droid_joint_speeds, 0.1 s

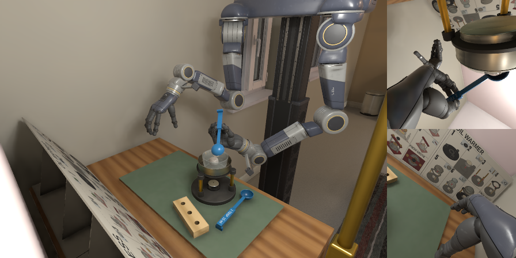R joints -35 16 42 107 -5 -79 -10, 503 -199 1003, 5 0 -100, 100 0 5, 95, tips 15 -9 124, 21 98 126, 4 103 125, -12 103 122, -28 103 103. L joints -74 -5 27 59 -165 -74 20, 405 2 1041, 45 11 89, -55 82 17, 11, tips 16 -33 124, 24 -59 126, 6 -59 125, -10 -43 56, -22 -42 51. Torso joints 717. Base. Camera 971 484 1364, -62 -67 -41, -73 68 -2

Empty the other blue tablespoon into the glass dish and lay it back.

[0.00, 0.00, 0.00, 0.00, 0.00, 0.00, 0.00, 0.01, 0.000, 0.000, 0.000, 0.000, 0.000, 0.000, 0.000, 0.000, 0.000, 0.000, 0.000, 0.000, 0.000, 0.000, 0.000, 0.00, 0.00, 0.00, 0.00, 0.00, 0.00, 0.00, 1.00, 0.000, 0.000, 0.000, -0.002, 0.011, -0.009, 0.000, 0.000, 0.000, 0.000, 0.000, 0.000, 0.000, 0.000, 0.000, 0.000, 0.000, 0.000, 0.00]
